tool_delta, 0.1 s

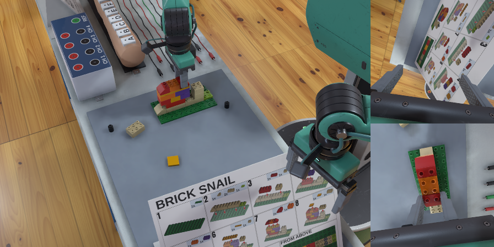R -42 896 962, 2 100 1, -40 0 91, 31. L 225 722 467, -1 100 0, -58 0 81, 110. Base. Camera 1020, -3 75 66, 100 3 0

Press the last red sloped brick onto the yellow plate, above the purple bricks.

R500499508500500500469 L500500500500500500500 B500500500
